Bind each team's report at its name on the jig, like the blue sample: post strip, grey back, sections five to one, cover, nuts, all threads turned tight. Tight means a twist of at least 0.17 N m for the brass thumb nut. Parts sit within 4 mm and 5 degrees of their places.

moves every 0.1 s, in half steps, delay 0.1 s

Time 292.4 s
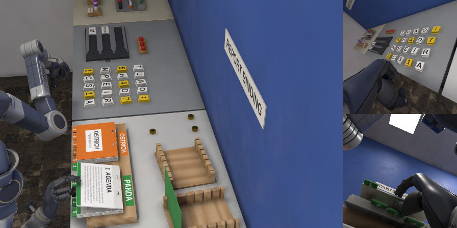C535 R423798569589486544488401494010t515534624i524560625m510558625r490543556l478541551e380799477 L388785702500600500456500410017t517476606i517430607m506456574r490460566l478460559e393779622

R484502494
R477506493
R471506494t501501499e496500500
R465502492
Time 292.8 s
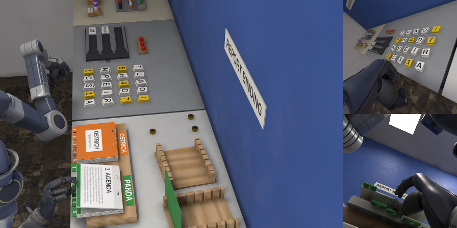C535 R419799568589486544488401494011t515533624i524560625m510558625r490543556l478541551e380799477 L388785702500600500456500410017t517476606i517430607m506456574r490460566l478460559e393779622

R458500492t501502500m500501500
R463496492497500508500t499501501m499502500r500499502l501498503
R476486496493504523500t499500501m498502500r500498506l500498505
R496472500491508540500r500498504l500499504
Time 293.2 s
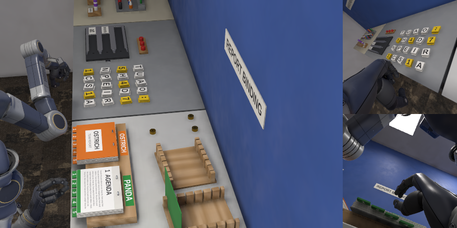C535 R411799567589489544490401495010t516535624i524560625m509559625r490543556l478541551e379799476 L387785702500600500456500410017t517476606i517430607m506456574r490460566l478460559e393779622

R515462504490510552500t499499500m498500500r500498506l500499506
R538454506488508557500r500499505
R561450506490508556500e460484486
R580448501490506554500
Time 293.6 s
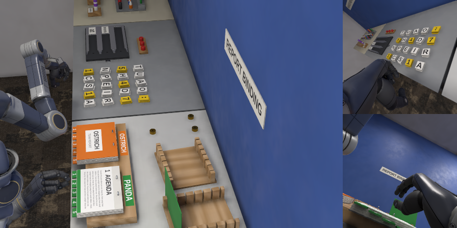C535 R415793568589525538526404502011t515534624i524560625m507560625r490540563l478539558e373796471 L387785702500600500456500410017t517476606i517430607m506456574r490460566l478460559e393779622

R596446496493506550500r500500501
R603446492496504546500r500500501
R607448488498502541500
R608452483498502537500
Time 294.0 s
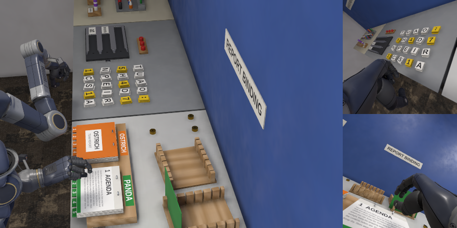C535 R434783568574560531562421505011t515534624i524560625m507560625r490540566l478539559e368796475 L387785702500600500456500410017t517476606i517430607m506456574r490460566l478460559e392779622

R605456478499500534500
R601462475500498531500
R600466472500498531500
R601466466498498532500
